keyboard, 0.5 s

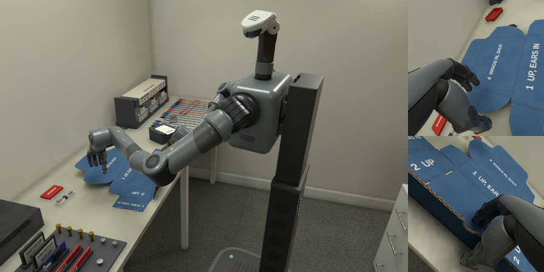R -183 844 1304, 6 100 -1, -100 6 7, 59, tips 17 8 124, 27 82 125, 6 85 124, -16 87 121. L -442 750 1181, 0 100 0, 57 0 -82, 62, tips 17 -8 124, 27 -86 125, 6 -86 124, -16 -86 121. Base. Camera 865, 1 45 90, 100 -2 0

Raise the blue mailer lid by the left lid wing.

R> z13 index 1 3 -1 middle 0 1 0 L> a79 r4 s6 q10 x1
